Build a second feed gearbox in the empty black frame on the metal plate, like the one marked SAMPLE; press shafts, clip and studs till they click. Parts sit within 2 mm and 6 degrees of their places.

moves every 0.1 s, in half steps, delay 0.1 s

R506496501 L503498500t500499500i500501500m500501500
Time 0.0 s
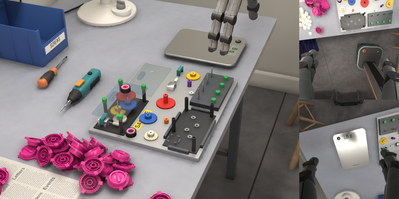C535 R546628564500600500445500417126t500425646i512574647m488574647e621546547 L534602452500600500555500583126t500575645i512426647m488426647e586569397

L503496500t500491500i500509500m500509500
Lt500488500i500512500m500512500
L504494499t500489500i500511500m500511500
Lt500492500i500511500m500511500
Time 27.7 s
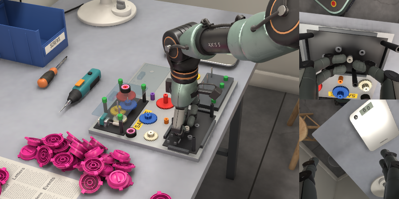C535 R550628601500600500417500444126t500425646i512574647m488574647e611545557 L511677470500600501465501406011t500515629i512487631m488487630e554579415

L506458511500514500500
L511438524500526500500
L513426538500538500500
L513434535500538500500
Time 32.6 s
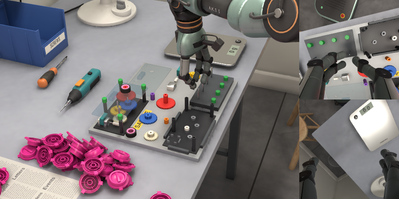C535 R550628601500600500417500444126t500425646i512574647m488574647e611545557 L520663499511599500438507422012t500515646i512486646m488486646e558587435

L502520499
L503524500
L503522500
L503512500
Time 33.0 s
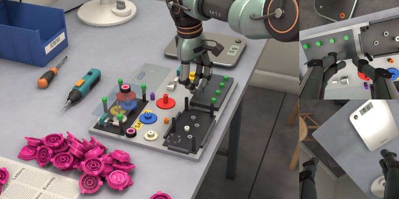C535 R550628601500600500417500444126t500425646i512574647m488574647e611545557 L520666498512599499438507421012t500515646i512486646m488486646e558588436

hold
hold
L502498499t500495500i500504501m500504501
hold
Lt500494500i500505500m500505500
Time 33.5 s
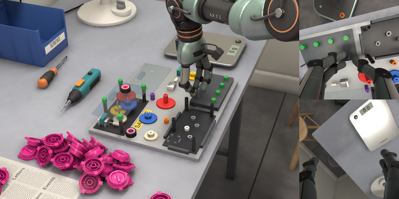C535 R550628601500600500417500444126t500425646i512574647m488574647e611545557 L520668499511599499438507422010t500514646i512486647m488487647e558588437

Lt500494500i500506500m500506500
Lt500495500i500506500m500506500
Lt500498499i500502499m500502499
L503492500t500497498i500503498m500503498
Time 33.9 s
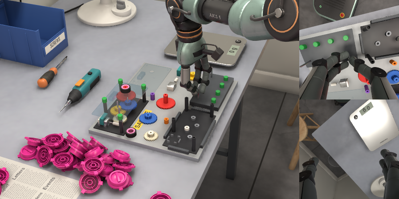C535 R550628601500600500417500444126t500425646i512574647m488574647e611545557 L520668498511599499438507422000t500507646i512492647m488493647e558588437

L502476499
L500460490t500496499i500504499
L492460456500502500500m500502500
L486474421500504500500
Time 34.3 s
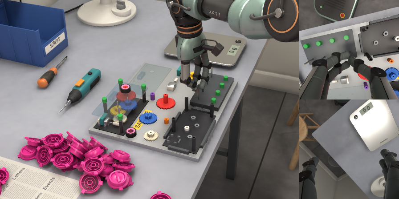C535 R550628601500600500417500444126t500425646i512574647m488574647e611545557 L519664498511599500438507422000t500506645i512492647m488495646e558587435

L483490400
L482502396500504500500
L481508397500504500500
L482512406501504502500
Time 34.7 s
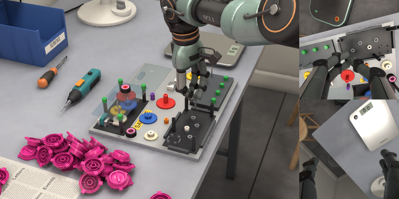C535 R549628601500600500417500444126t500425646i512574647m488574647e611545557 L516662480511599499436507423000t500506646i512492647m488496646e551580417

L487514425
L493514450500502500500
L498508474
L500502490
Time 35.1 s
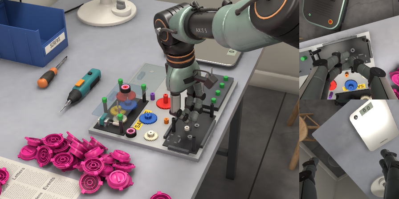C535 R550628601500600500417500444126t500425646i512574647m488574647e612545557 L512665464511599500435507424000t500506646i512492647m488496646e546571405

hold
hold
L503498500
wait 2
L502500499
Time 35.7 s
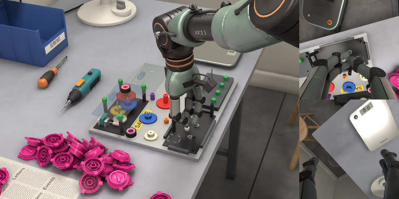C535 R550628601500600500417500444126t500425646i512574647m488574647e612545557 L512665463511599499435507425000t500506646i512492647m488496646e546570405

L502502499498500501500
L502504499
L503506500
L503506500
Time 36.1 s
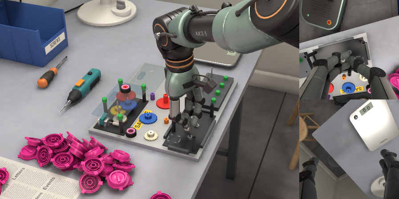C535 R550628601500600500417500444126t500425646i512574647m488574647e612545557 L512666463511599499435506425000t500506646i512492647m488496646e546571406

L503504500
hold
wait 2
L502500499
L502502499
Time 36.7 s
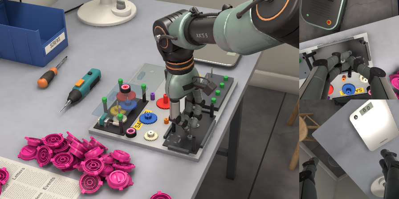C535 R550628601500600500417500444126t500425646i512574647m488574647e612545557 L512667463511599499435506425000t500506646i512492647m488496646e547572406

hold
hold
hold
Lt500498499i500502499m500501499
Lt500499500i500501500m500501500
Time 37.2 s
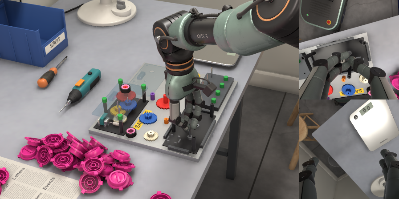C535 R550628601500600500417500444126t500425646i512574647m488574647e612545557 L512668463511599499435506425000t500506646i512492647m488496646e547572407

Lt500502500i500498500m500498500
Lt500503500i500497500m500497500
Lt500504500i500496500m500495500
Lt500508500i500493500m500492500
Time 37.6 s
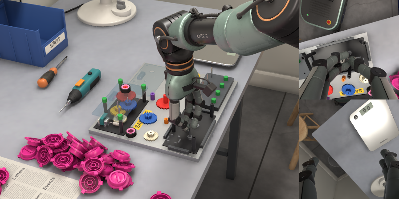C535 R550628601500600500417500444126t500425646i512574647m488574647e612545557 L512668463511599499435506425000t500508646i512491647m488494646e547572407

Li500496500
Lt500504500
hold
hold
